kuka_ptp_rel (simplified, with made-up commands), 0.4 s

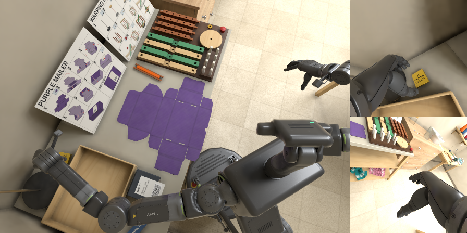R joints 51 137 -44 135 113 -36 11, 305 -420 165, 0 0 -100, 100 0 0, 96, tips 15 -12 123, 21 106 124, 4 106 125, -13 107 122, -28 104 102. L joints 86 73 -63 54 59 -69 33, 510 730 94, -1 -2 -100, -61 -79 2, 71, tips 15 -4 125, 21 -90 125, 4 -90 125, -12 -91 122, -27 -89 109. Torso joints 187. Base. Camera 162 301 999, 28 -15 -95, -47 -88 0

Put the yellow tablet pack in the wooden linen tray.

R: PTP_REL {A1 0.07, A2 0.03, A3 -0.04, A4 0.01, A5 0.04, A6 -0.02, A7 -0.06}
L: PTP_REL {A1 -6.13, A2 -1.41, A3 -0.22, A4 -3.50, A5 1.76, A6 6.92, A7 0.44}
L: GRIP(72.7)
L: SET_index({index_x 0.0, index_y -1.0, index_z 0.0})
